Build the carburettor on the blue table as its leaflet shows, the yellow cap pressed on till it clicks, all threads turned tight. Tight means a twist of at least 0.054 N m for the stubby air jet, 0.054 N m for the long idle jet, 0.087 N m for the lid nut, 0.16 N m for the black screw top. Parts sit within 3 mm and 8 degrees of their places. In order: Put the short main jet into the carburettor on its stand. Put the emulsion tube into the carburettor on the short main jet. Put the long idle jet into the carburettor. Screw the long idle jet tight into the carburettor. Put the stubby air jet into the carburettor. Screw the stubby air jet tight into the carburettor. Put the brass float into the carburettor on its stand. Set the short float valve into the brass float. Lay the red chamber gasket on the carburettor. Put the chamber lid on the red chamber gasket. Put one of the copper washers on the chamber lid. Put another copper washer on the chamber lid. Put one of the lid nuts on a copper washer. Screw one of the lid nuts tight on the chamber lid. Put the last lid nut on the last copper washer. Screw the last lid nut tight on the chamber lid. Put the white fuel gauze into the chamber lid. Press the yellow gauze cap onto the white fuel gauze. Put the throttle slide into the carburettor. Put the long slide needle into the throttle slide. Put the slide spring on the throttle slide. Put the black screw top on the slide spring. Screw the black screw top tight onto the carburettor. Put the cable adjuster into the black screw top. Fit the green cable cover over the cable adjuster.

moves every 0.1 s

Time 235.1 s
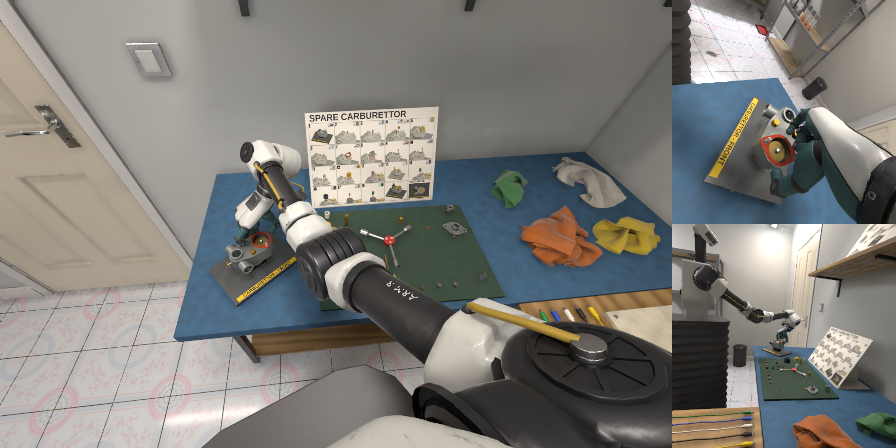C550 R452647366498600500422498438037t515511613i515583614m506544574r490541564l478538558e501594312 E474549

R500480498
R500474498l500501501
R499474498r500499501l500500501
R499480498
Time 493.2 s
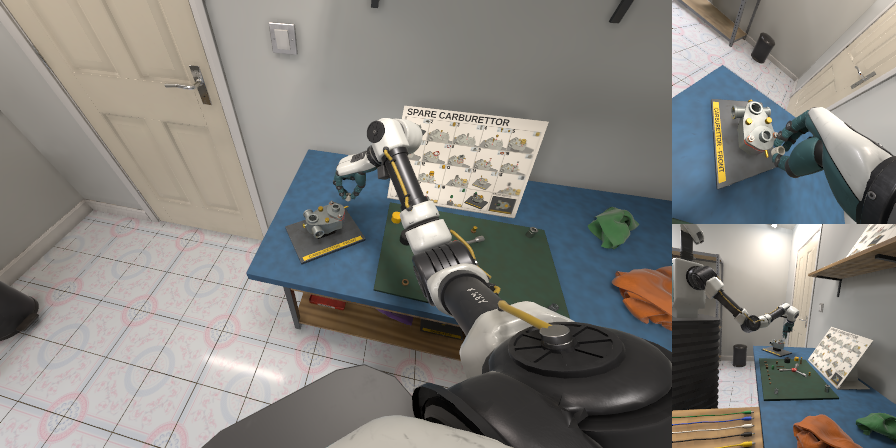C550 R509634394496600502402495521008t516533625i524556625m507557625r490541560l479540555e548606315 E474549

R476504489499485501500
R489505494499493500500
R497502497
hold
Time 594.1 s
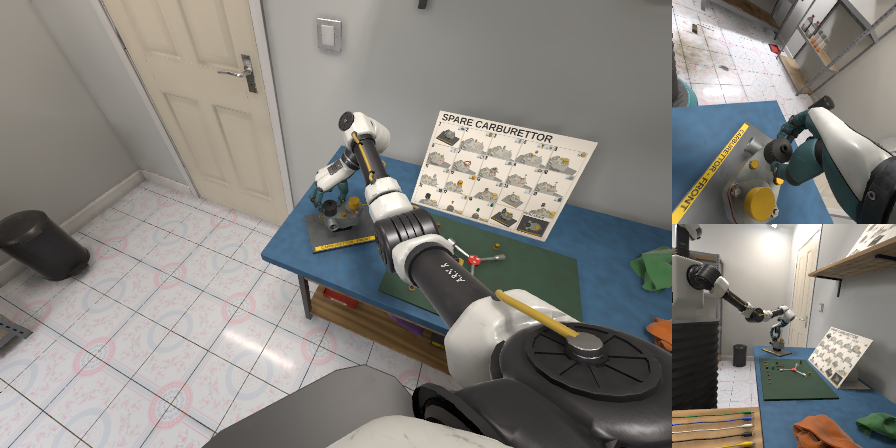C550 R498642391496600498403496475034t514521624i524570625m506570625r490540561l479540555e533596323 E474549

R500498498500536500500r500501497l500501498
R500498498500544500500t503507499m500496499
R499498497501550500500t503508499l500501498
R499498497501554500500t503509499i499495500m500495499r500501499
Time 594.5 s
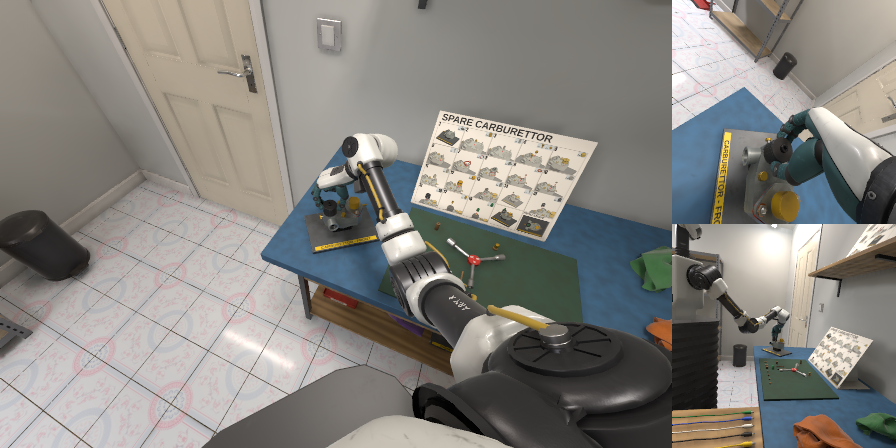C550 R498642391496600501406496533034t514521624i524570625m506571625r490541559l479541553e540612309 E474549

R499498498500555500500r500501498l500501498
R498498498500555500500i499494499
R498498498501554500500m500494498r499501498
R498498498501554499500r499501499
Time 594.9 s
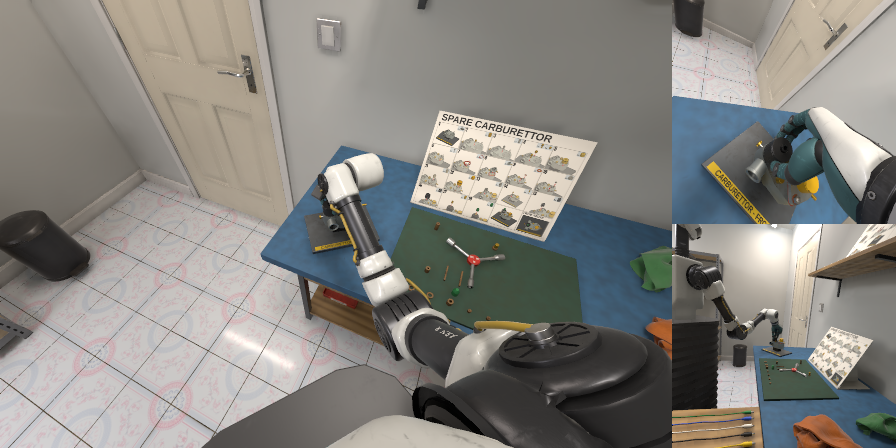C550 R498642391497600504455495589034t514521624i524570626m506571626r490542557l478542551e531621296 E474549

R499498498500554499500
R498498498500556499500
R498498498500557499500
R498498499500556499500
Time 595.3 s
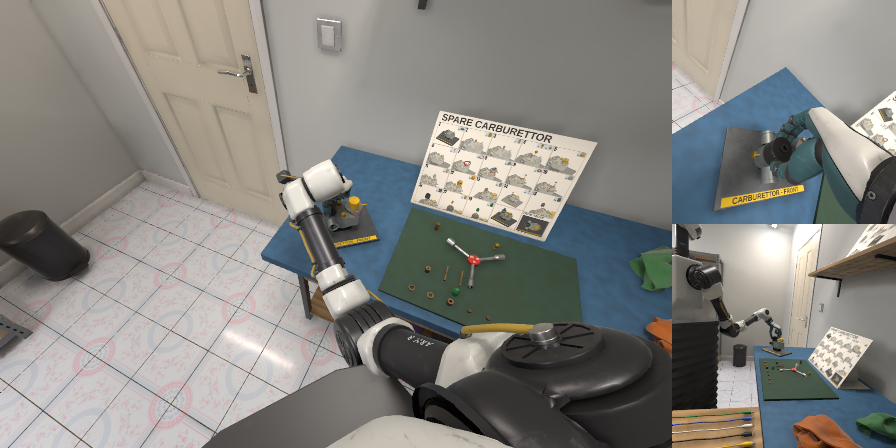C550 R499642391500600505531495595034t515521624i524571626m506570625r490542556l478542551e514619292 E474549

R498498499499556499500
R498498499499555499500
R498498499499552498500
R498498499499546499500
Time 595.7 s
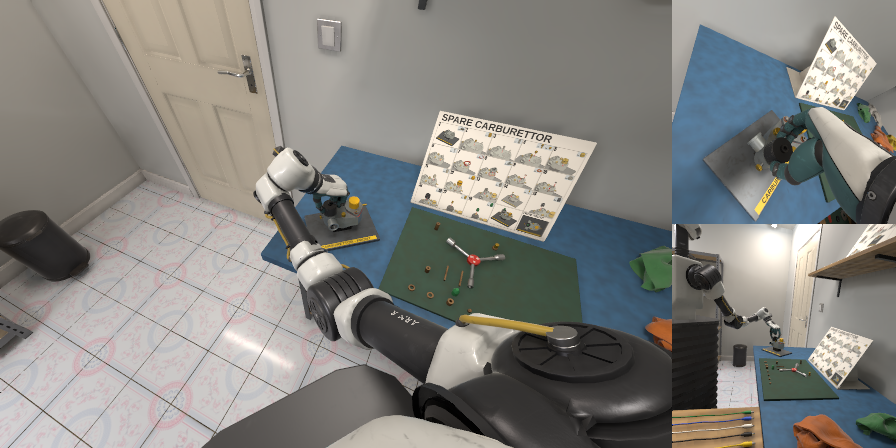C550 R498642391503600503588496548034t515521624i524570625m506570625r490542556l478542551e504606304 E474549

R498498499499538499500t503506499i499496499m500497499
R499497498499523499500t501502500i500499500m500499500
Rt500499500i500501500m500501500
Rt500496500i500503500m500503500
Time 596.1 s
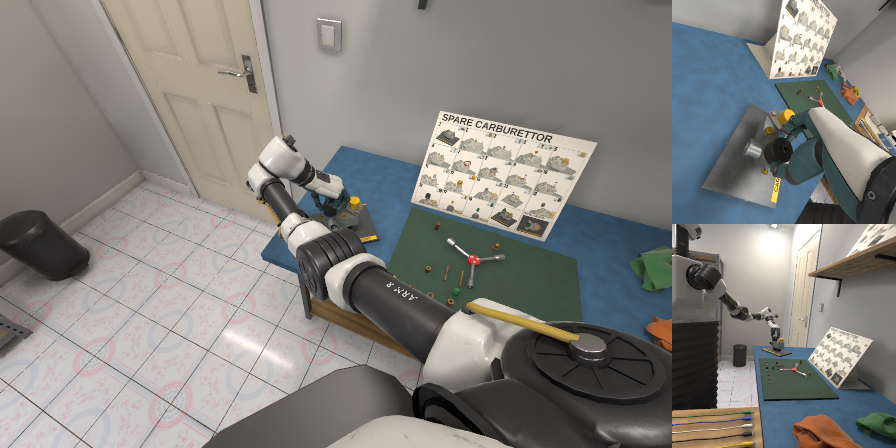C550 R499642391505600501599495514035t514520625i524571626m506571626r490542556l478542551e501594312 E474549

R499498498500500500500t500496500i500504500m500503500
hold
Rt501499500i500502500m500502500r500499502l500499502
Rt501501500r500499504l501498503
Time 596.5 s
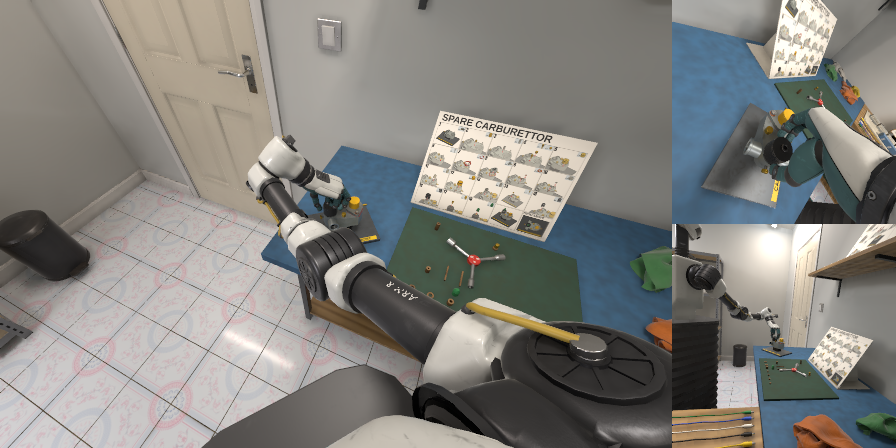C550 R498642391505600501599495514042t514517625i524575626m506574626r490542557l478541551e501594312 E474549

R500498499500491500500r501497505l501498506
R500498499500476500500r500499506l500499504
R500499497500463500500
R500498497500454500500r500501503l500500502
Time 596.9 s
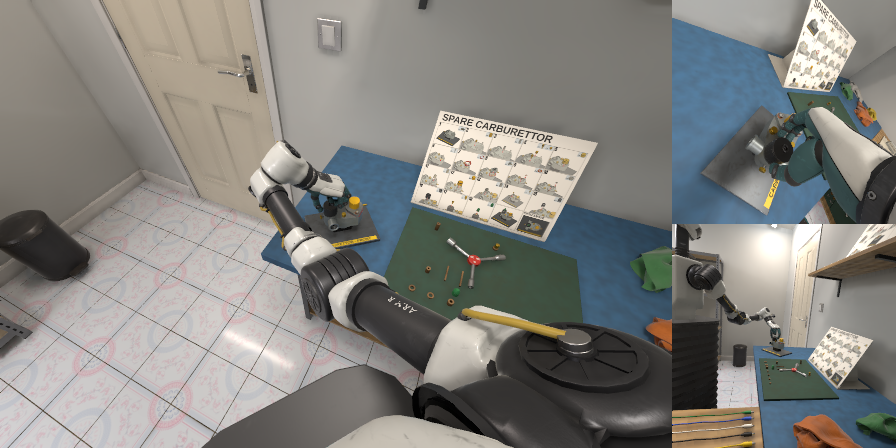C550 R498642391504600502591496542042t515518625i524575626m506575626r490540563l478540557e503604305 E474549

R501498498501449500500r500500502
R501498499501445500500r500500502l501500502
R501498499501443500500
R500498499501444500500
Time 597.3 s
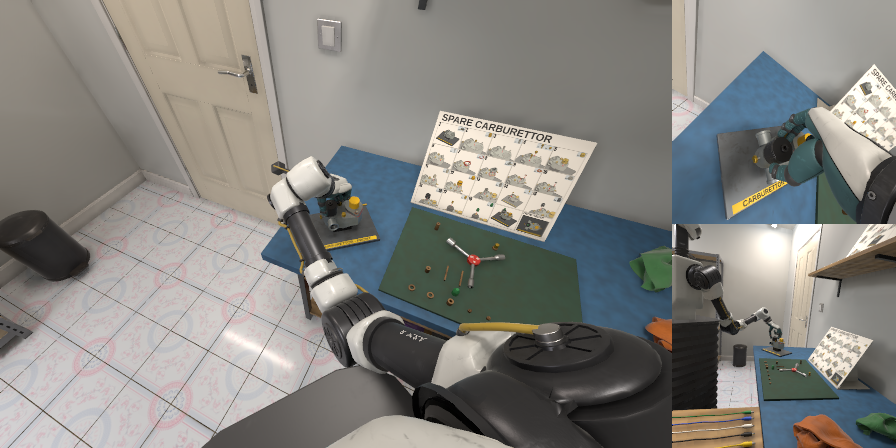C550 R498642391501600504538496593042t515518625i524575626m506575626r490540566l479539559e513618293 E474549

R500498499501444500500
R499498499501445500500
R499498499500445500500
R499498499500446500500
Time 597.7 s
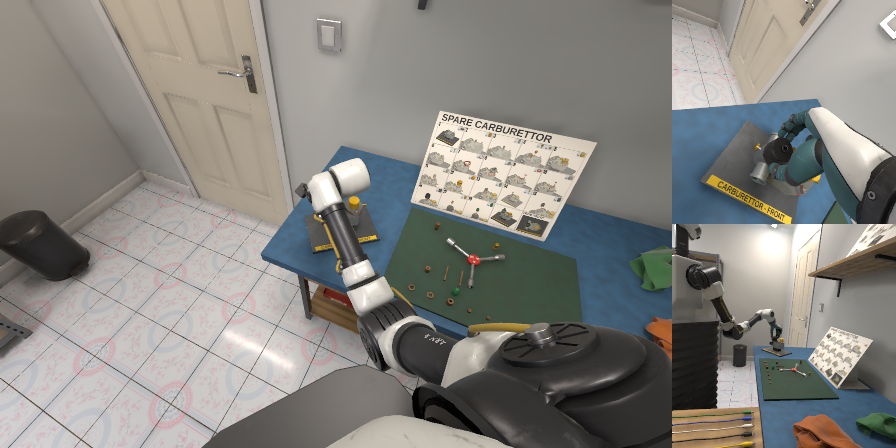C550 R498642391499600505462495592042t515518625i524575626m506575626r490540566l479539559e528621295 E474549

R500498500499446501500
R500498500499445501500
R500497500499444501500t500506500i500494500m500494500
R500497499499448501500
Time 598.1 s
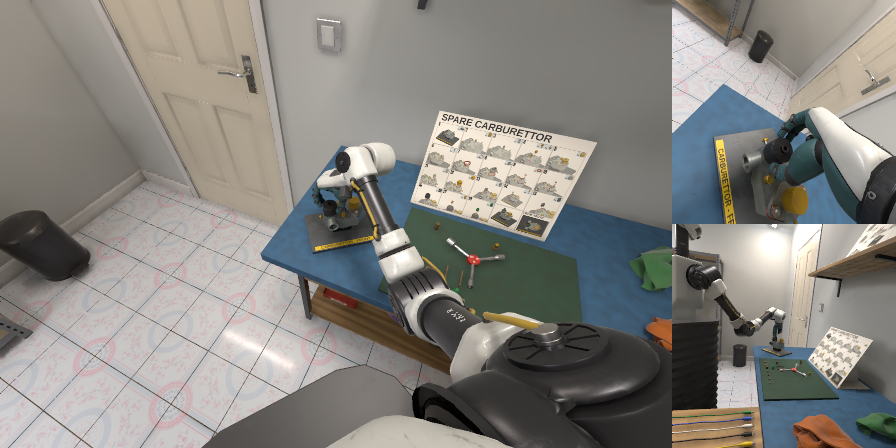C550 R498642391497600502408496540040t515519625i524574626m506574626r490540566l479539559e540613308 E474549

R500497499499450501500i500494500m500494500
R500497499499457501500t499501500i500499500m500499500
R500497499499465501500t499505499i499497499m500497499
R500497499500470500500t500510498i499495499m500496498r500500497l500500498
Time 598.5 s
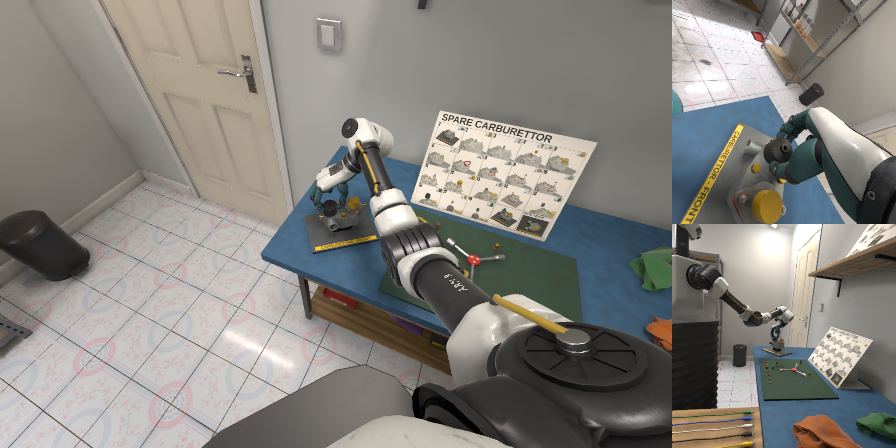C550 R498642391495600499402495480035t516521625i524571626m506571626r490540566l479539559e534598322 E474549

R500497498500476500500
R499497498500487500500t499510498i499494499m500495498r500500497l501500497
R499497498500500500500r500500497
R500497498500513500500l501501498
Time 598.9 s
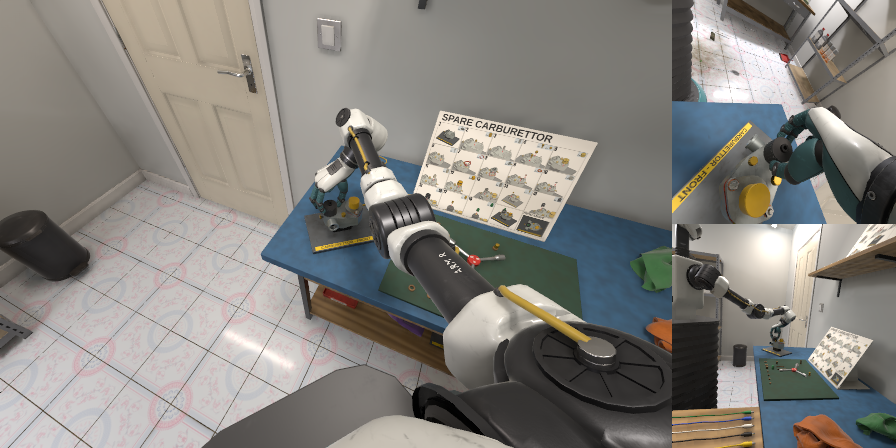C550 R498642391495600498408495461034t516521625i524570626m506570625r490540562l479540556e530589326 E474549

R500497498501523500500r500500497l500500498
R500497498500529500500
R499497498500536500500r500501497l500500498
R499498498500543500500
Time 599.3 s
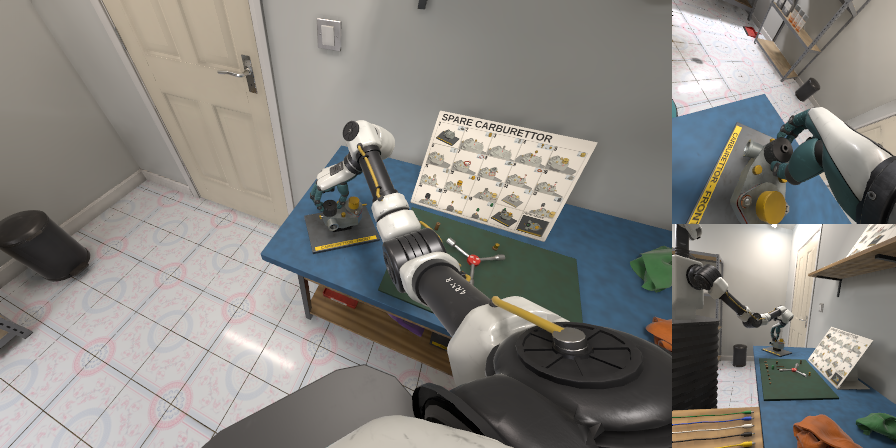C550 R498642391495600499400495500033t514522624i524570626m506570625r490540559l479540554e538604317 E474549

R499498498500549500500
R499498498500554500500t502510498r500501498l500501498
R499498498500556500500
R499498498501555500500
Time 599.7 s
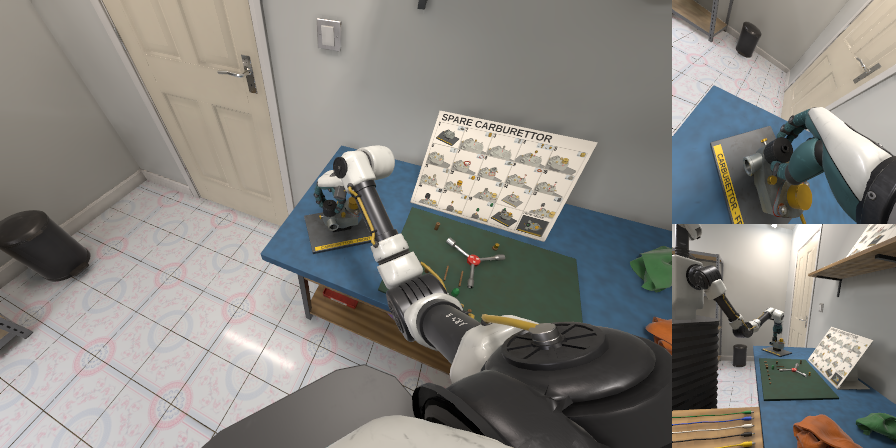C550 R498642391496600502425496566033t514522624i524570626m506570625r490542557l478541552e538618302 E474549

R499498499501554500500r499501499l500501499
R499498499500554499500
R499498499500555499500
R499498499500556499500
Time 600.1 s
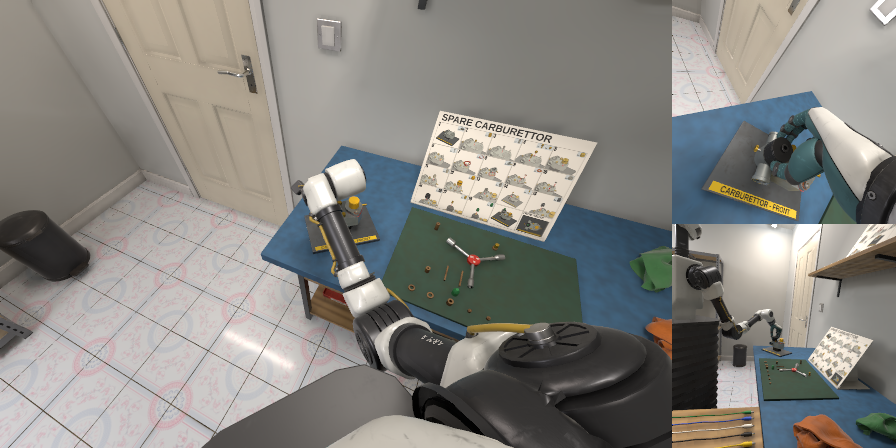C550 R498642391499600505491495599033t515522624i524570626m506570625r490542556l478542551e522621292 E474549

R499498499500556499500
R499498499499557499500
R499498499499557499500
R499498499499555499500t505510499m500495499
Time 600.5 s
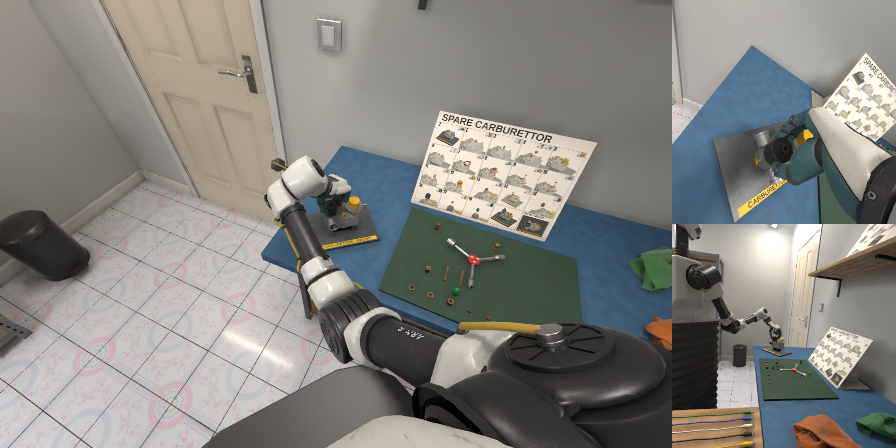C550 R499642391502600504564496576033t512522624i524570626m506570625r490542556l478542551e508614297 E474549

R499498499499552499500
R499498499499547499500t508510499
R499498498499539499500t505507499i499496499m500496499
R500497497499524499500t500502500i500499500m500498500
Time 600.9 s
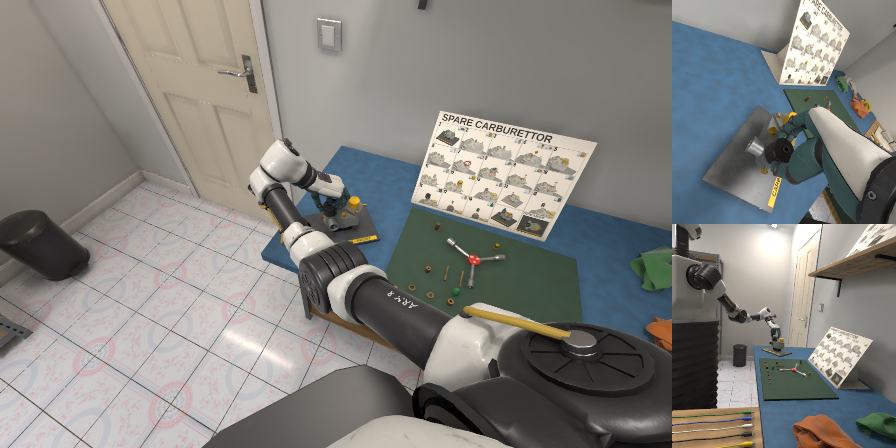C550 R498642391505600502598495522033t515522625i524570626m507571626r490542556l478542551e501597310 E474549

Rt496498499i500502500m500500499
R500498497t497496499i500504500m500502499
Rt498496500i500505500m500504500
Rt499497500m500503500
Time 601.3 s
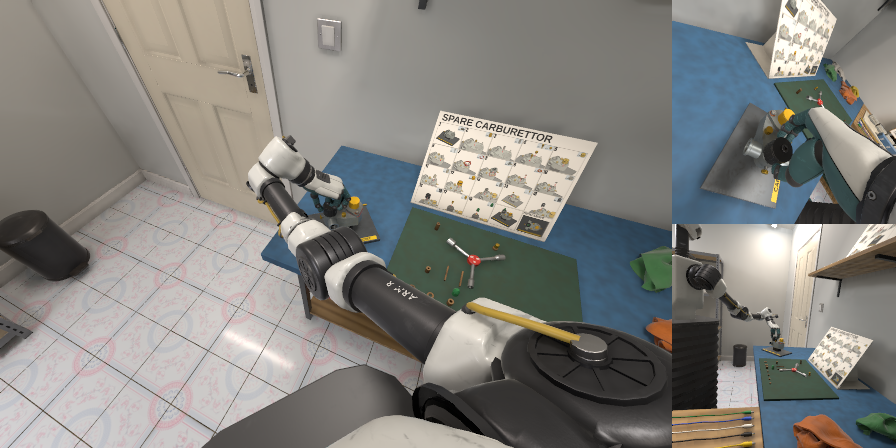C550 R499642391505600500599495514040t511518624i524573626m507573625r490542556l478542551e501594312 E474549

Rt501499500r500500503l500499503
Rt502501500m500501500r500499504
R500498499500491500500t503501500r501497504l501498506
R500498499501476500500r500499505l501499503
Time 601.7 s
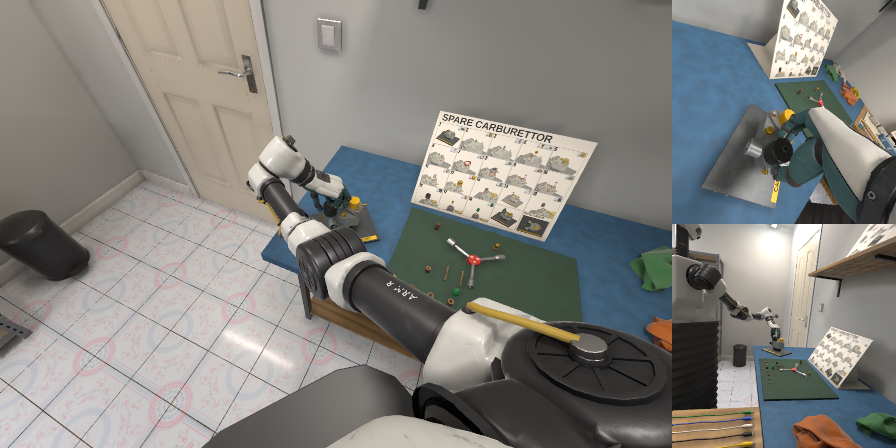C550 R499642391505600500598495518042t513518624i524575626m507575625r490541560l478540554e501595311 E474549

R499498498501463500500t502501500r500499505l500500503
R500498497500455500500r500500504l500500502
R500498498500452500500t501505500i500494500m500495500r500500503l501499503
R501498498501451500500
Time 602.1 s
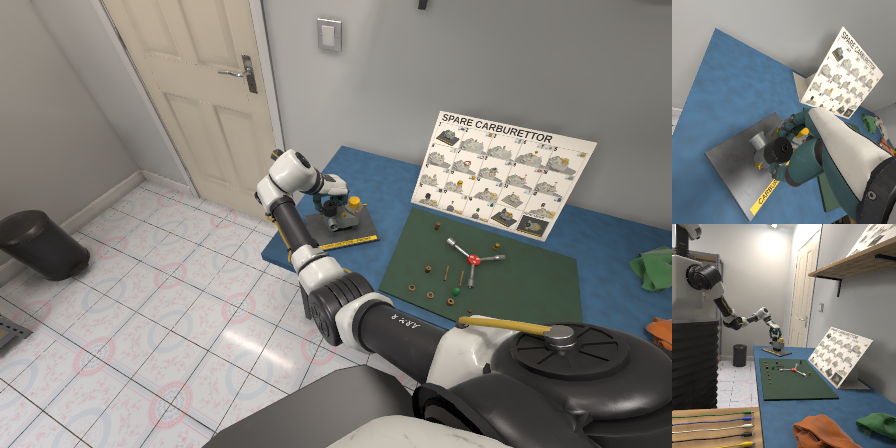C550 R498642391503600503572496569040t515519624i524574626m507575626r490540565l478540558e507611299 E474549

R500498499501452500500t500505500i500494500m500494500
R500498499501456500500t501500500i499498500m500499500
R499498499501467500500t500505499i499496499m500498499r500500499
R500498499501483500500t499509498i499495498m500497498r500500497l500500497
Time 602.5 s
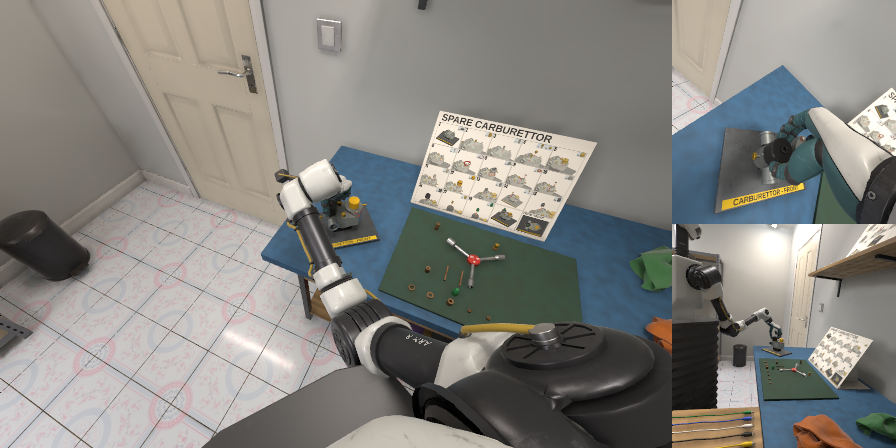C550 R498642391501600505521495598035t516520624i524570626m506571626r490540566l479539559e515619292 E474549

R499498499500504500500
R499498499500523500500t498509498i500495499m500496499r500500497l501500497
R499498499500537500500r500500497l501501498
R500498499500545500500t501509499l501501498
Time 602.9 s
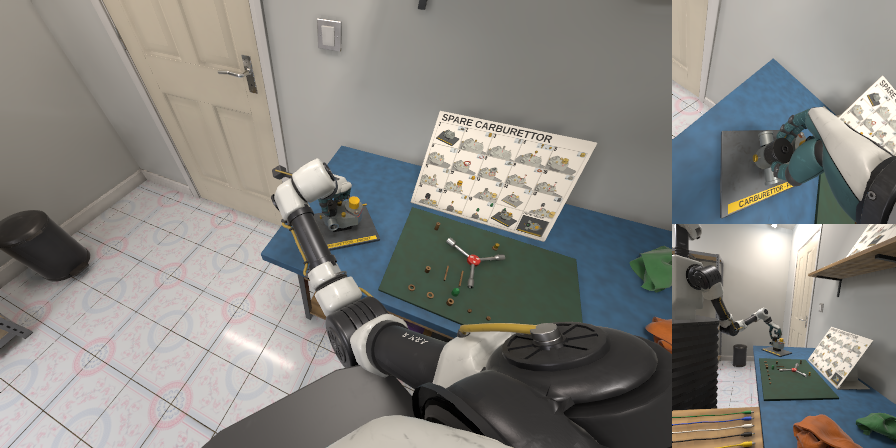C550 R498642391502600505543495590033t511522624i525569625m507571625r490540562l479539556e511617294 E474549

R500498499500549499500t505509499r500500497l500500498
R499498499500550500500t508509499r500500497l500500498
R499498499500548500500
R499498499500542500500t508509499r500501497l500501498
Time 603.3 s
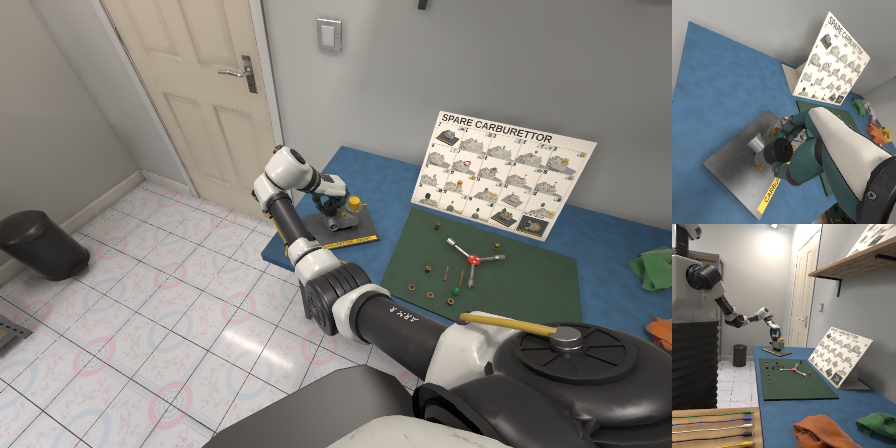C550 R498642391504600503590495543033t513522624i525569625m507571625r490540559l479540553e503604305 E474549

R500497498499533499500t503505499i499497499m500497499r500500499l500500499
R501497497499519500500t498501500i500499500m500499500r500500501l500500501
Rt496498500i500502500m500501500
R500498497500501500500t497496500i500504500m500503500
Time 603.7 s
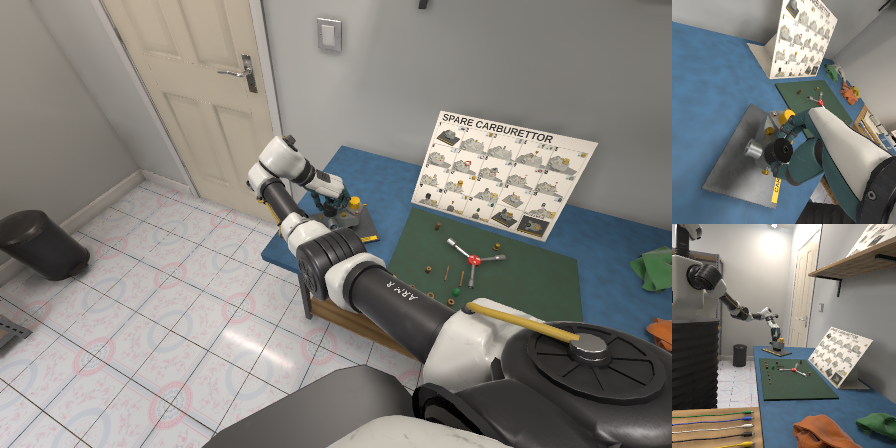C550 R499642391505600501599495514035t513520624i525570625m507572626r490540559l478540553e501594312 E474549

Ri500504500
hold
Rt501500500i500503500m500501500r500500502l500500502
Rt503501500i499502500r500499503l500499504
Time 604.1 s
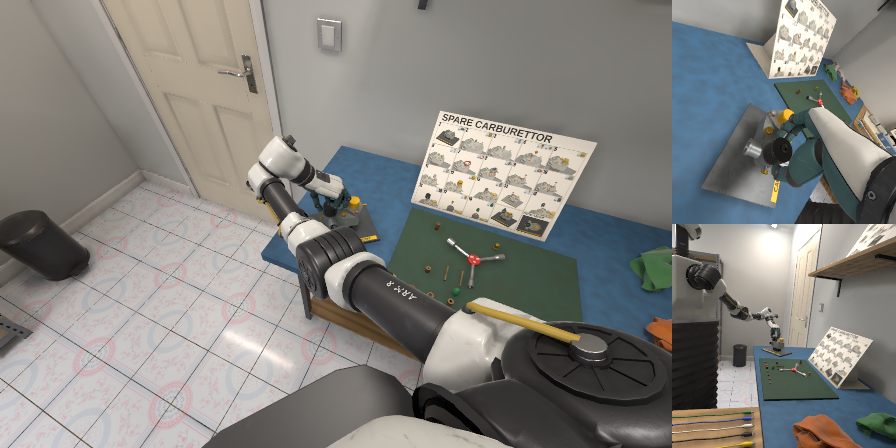C550 R499642391505600501599495514042t511518624i525574625m507575626r490540560l478540554e501594312 E474549

R499498499500488500500r500500502
R499498499500473501500r500500502l501499503
R500499497500461500500t501500500m499500500r500500502
R501498498501456500500t501500500l500500502
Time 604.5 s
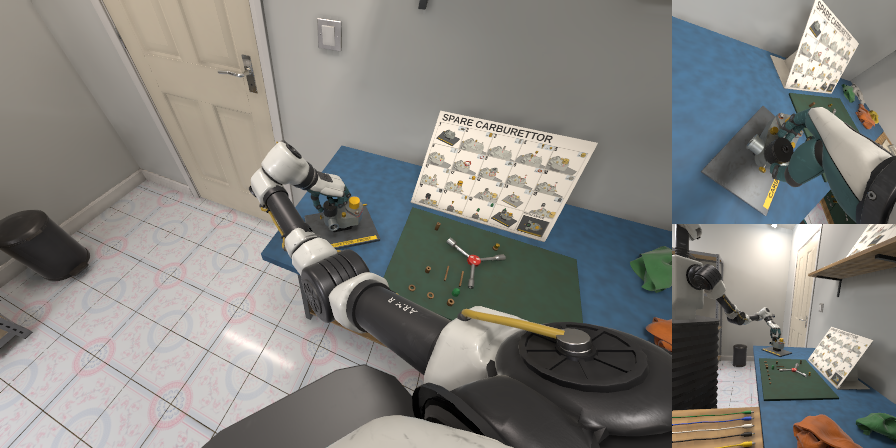C550 R498642391504600502590496544042t514518624i524575625m507575626r490540563l479539558e503604305 E474549

R500498498501456499500r500500502
R500498499501460499500l500500501
R500498499501473500500r500500502
R500498499501488500500r500501501
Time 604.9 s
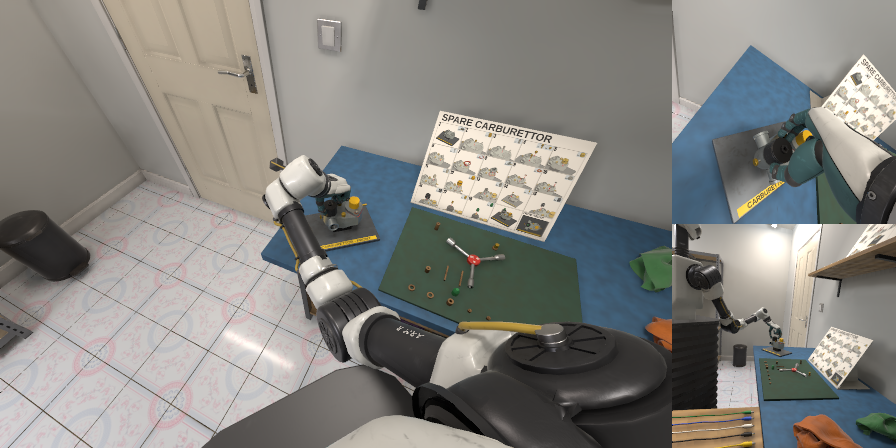C550 R498642391503600504555495584042t515518624i524575625m506575626r490540565l479539560e509615295 E474549

hold
Rt500503500i500496500m500496500
Rt500505500i500495500m500494500
Ri500495500
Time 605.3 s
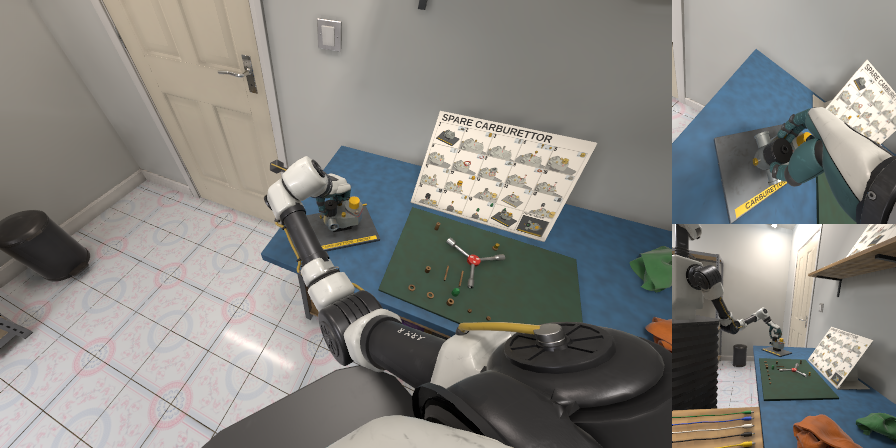C550 R498642391503600505553494585037t515520624i524572625m506572626r490540566l479539560e510616295 E474549

Rt500499500i500495500m500494500
Ri500495500m500499499
Rt501506499i499498499m500496498
Rt501516497i499496498m500494497r500500498l500501498
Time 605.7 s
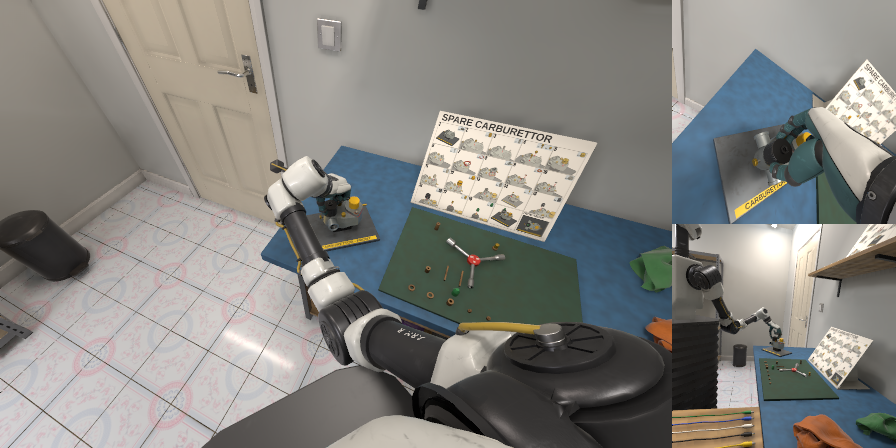C550 R498642391503600505553494585035t515519624i524569626m506570625r490540566l479539560e510616295 E474549

Rt502520496i499494498m500492497r500500497l501500497
R499498498500501500500t501518496i499493498l501500497
R500498499500509500500i499492498m500491497r500500497l501501497
R500498499500519500500r499500497l501500497
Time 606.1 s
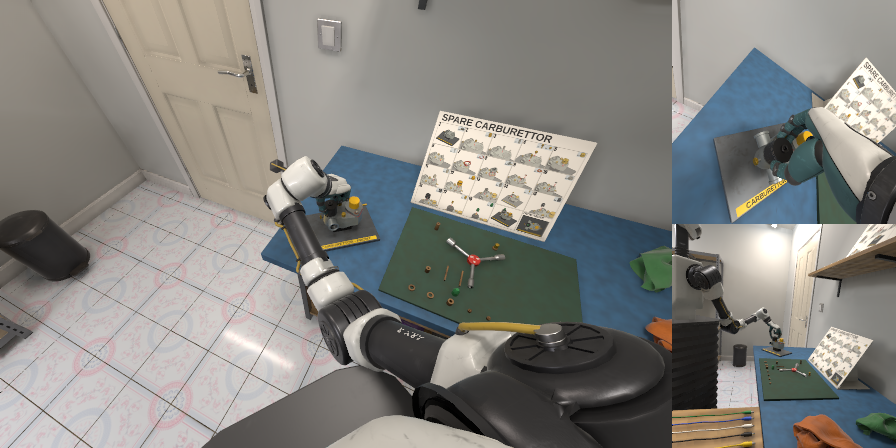C550 R498642391503600505556495582032t514522624i524570625m506570625r491540562l479539556e509615295 E474549

R499498499500528500500t502518496i499491498m500490497l500500498
R500498499500532500500t505519496m499489497r500500497l500500498
R500498499500534500500l500500498
R500498498500535500500t510519495m499488496r500501497l500501498
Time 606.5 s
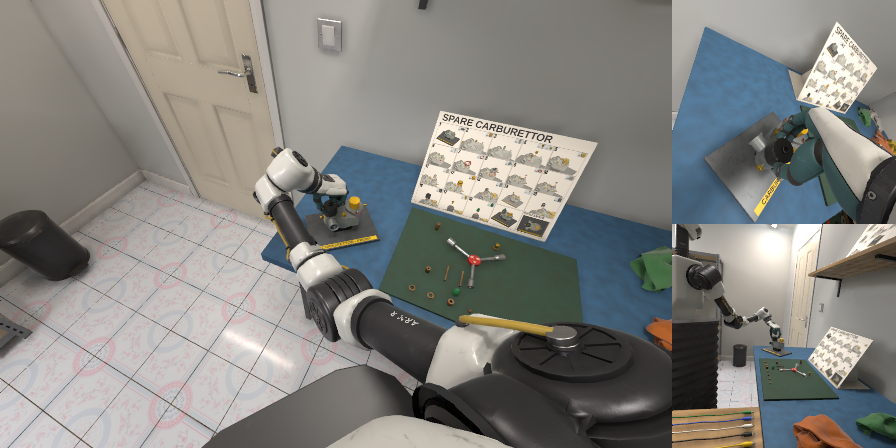C550 R498642391504600503585495552031t509523624i525568625m506571626r490540559l479540553e504607302 E474549

R500498498499533500500l500501498
R500498498499530500500t513519496
R499497500500520500500
R499497500501510500500t516519496i497490498r500501499l500501499
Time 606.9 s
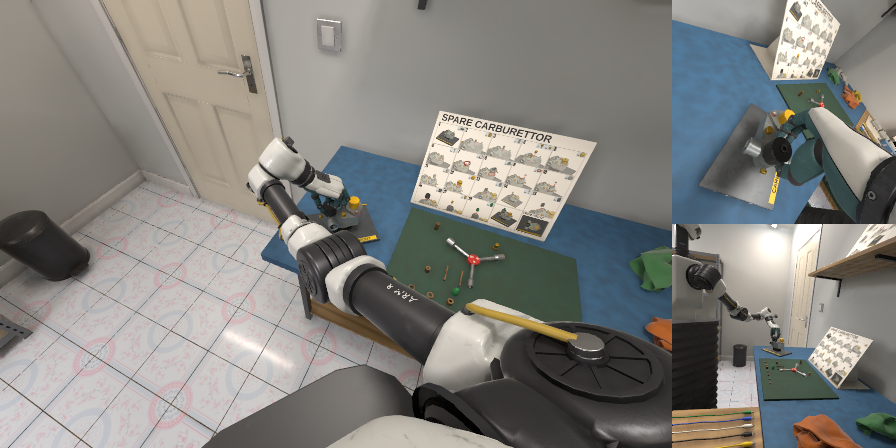C550 R499642391506600500599494516030t507524623i525570625m506568625r490541557l478541552e501594312 E474549

R499497501501503501500
Rt517518496m500492498
Rt518518495i497489497r499502499
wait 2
Rt510512498i499493498m500495498
Rt501502500i500499500m500499500r500499500
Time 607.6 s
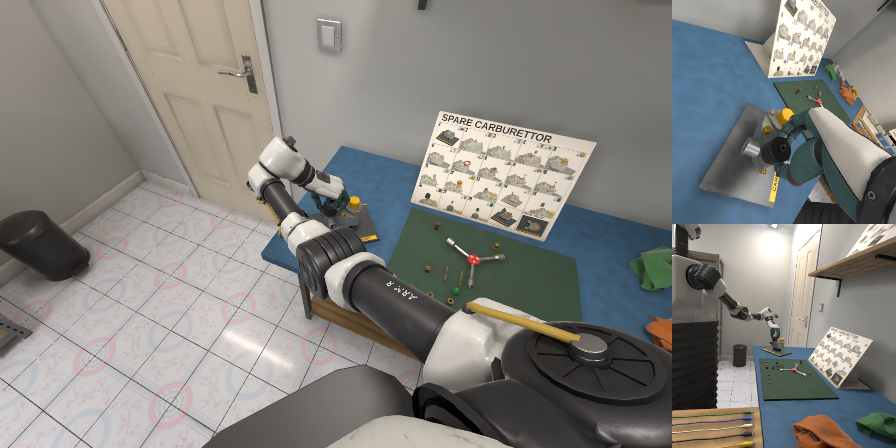C549 R499642391505600500599495514030t509523623i523570625m506568625r489543556l478542551e501594313 E474549

Rt499499500i500502500m500502500
Rt499497500i500504500m500504500
Rt502496500i500506500m500507500r500499502l500499501
Rt505495500i500504500m500507499r501497503
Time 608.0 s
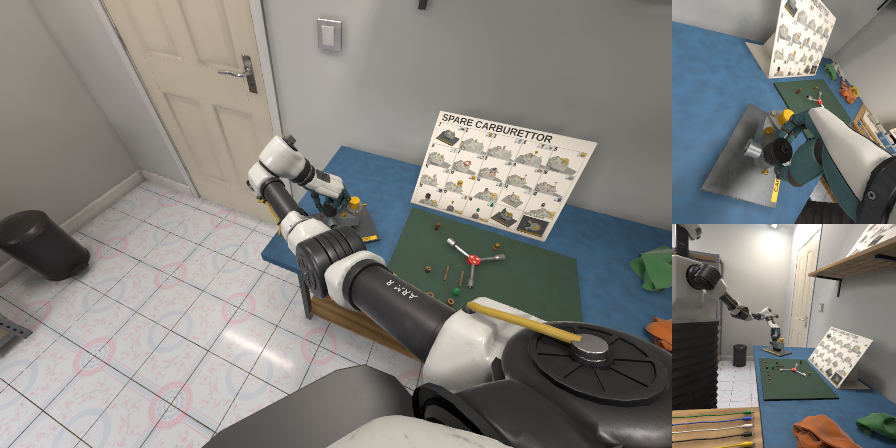C550 R499642391505600500599495513038t508520623i524574625m506573625r490542556l478541551e501593313 E474549

Rt506497501m500504500r500499506l501498505
Rt505499501m500501500r500499504l501499504
Rr500500503
Rr500500502l501499503
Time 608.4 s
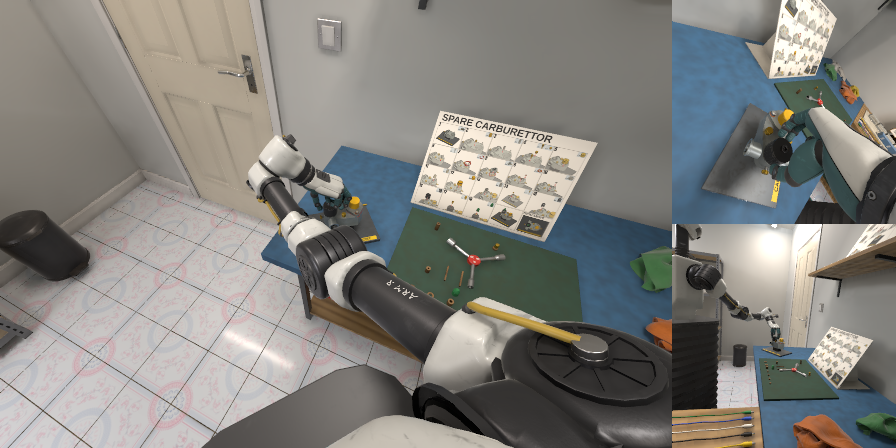C550 R499642391505600501599495513044t514517624i524576625m506576625r490540562l478540555e501594313 E474549

Rt501501500r500500502
Rr500500502l501499503
Rr500500502l500500502
Rr500500502
R499490498r500500502
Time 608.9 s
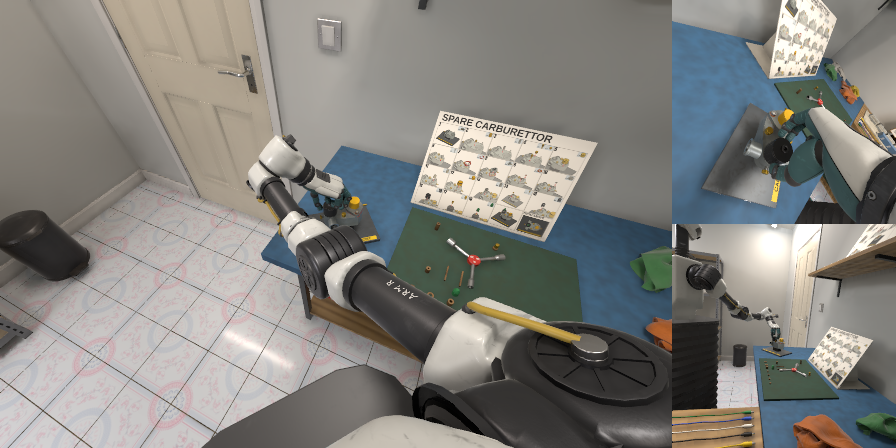C550 R499642391505600501599495513043t515518624i524576625m506576625r490540565l479539559e501593312 E474549

R499480498
R500477499
R501482499t500504500i500497500m500497500
R504487499t500505500i500490500m500490500
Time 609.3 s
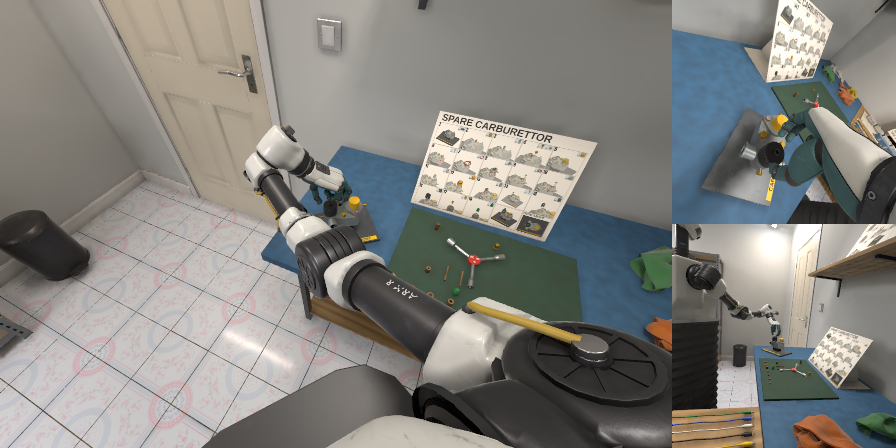C550 R499635391505600501599495514042t515518624i524576625m506576625r490540566l479539559e501593313 E474549

R508490498t500505500m500493500
R516494498t500505500i500495500m500495500
R524497498t500504500i500497500m500497500
R534499498500501500500t500504500i500499500
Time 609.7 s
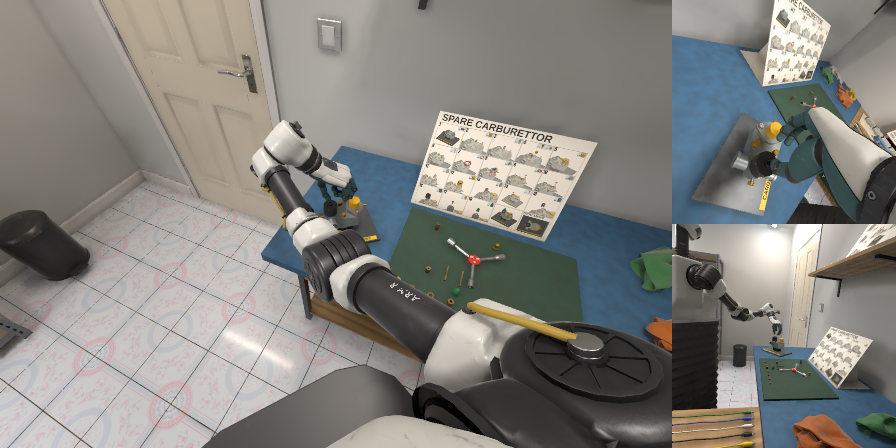C550 R505633391505600501599495514028t515524625i524567625m506568625r490540566l479539559e504597312 E474549

R541499498i500498500
R534498498500501499500t500502500i500499500
R522498498500501499500
R520498499500501500500
